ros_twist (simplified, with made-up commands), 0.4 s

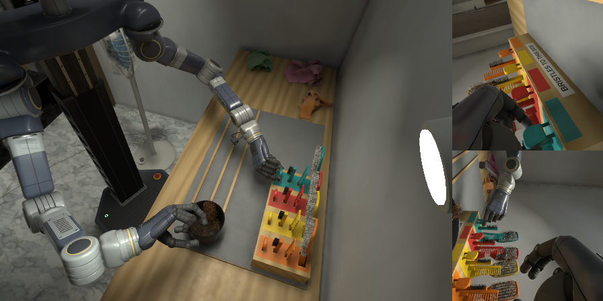R 625 -95 252, 72 51 -47, -37 86 35, 34, tips 15 22 124, 23 71 125, 6 71 125, -10 41 66, -21 39 60. L 637 278 111, 82 36 -46, -39 92 1, 15, tips 15 -26 124, 15 -67 126, 7 -45 62, -10 -43 56, -22 -42 51. Base. Camera 815 -242 850, -40 49 -78, 75 66 4

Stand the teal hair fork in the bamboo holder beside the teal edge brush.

right_twist: {linear: {x: 0.000, y: 0.000, z: 0.000}, angular: {x: 0.00, y: 0.00, z: 0.00}}
right_gripper: {position: 0.034}
right_thumb: {thumb_x: 0.000, thumb_y: 0.000, thumb_z: 0.000}
right_index: {index_x: 0.000, index_y: 0.000, index_z: 0.000}
right_middle: {middle_x: 0.000, middle_y: 0.000, middle_z: 0.000}
right_ring: {ring_x: 0.000, ring_y: 0.000, ring_z: 0.000}
right_little: {little_x: 0.000, little_y: 0.000, little_z: 0.000}
left_twist: {linear: {x: -0.067, y: -0.017, z: 0.065}, angular: {x: 0.00, y: 0.00, z: 0.00}}
left_gripper: {position: 0.023}
left_thumb: {thumb_x: 0.000, thumb_y: 0.010, thumb_z: 0.000}
left_index: {index_x: 0.000, index_y: -0.015, index_z: 0.000}
left_middle: {middle_x: 0.000, middle_y: 0.002, middle_z: 0.011}
left_ring: {ring_x: 0.001, ring_y: 0.005, ring_z: 0.008}
left_little: {little_x: -0.001, little_y: 0.002, little_z: 0.006}
cmd_vel: {linear: {x: 0.000, y: 0.000}, angular: {z: 0.000}}
